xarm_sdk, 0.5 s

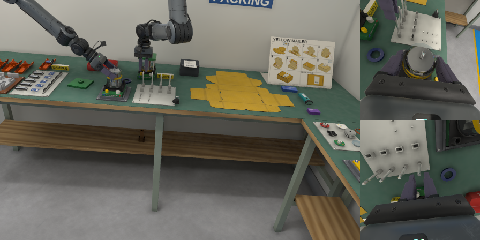R 271 -132 911, 0 0 -100, -1 100 0, 22. L 170 8 913, 0 -80 -61, -100 0 0, 79. Base. Camera -1240 -282 1501, 86 -5 -51, 0 -100 9
right.set_servo_cartesian([271.2, -132.4, 910.5, -179.9, 0.0, -179.6])
right.set_gripper_position(199)
left.set_servo_cartesian([170.0, 8.2, 912.8, 180.0, -52.7, -89.8])
left.set_gripper_position(714)
base.move(0.0, 0.0, 0.0)

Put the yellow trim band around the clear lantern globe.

right.set_servo_cartesian([271.2, -133.3, 888.4, -179.9, 0.0, -179.6])
right.set_gripper_position(0)
left.set_servo_cartesian([170.0, 8.7, 864.0, 180.0, -52.7, -89.9])
left.set_gripper_position(849)
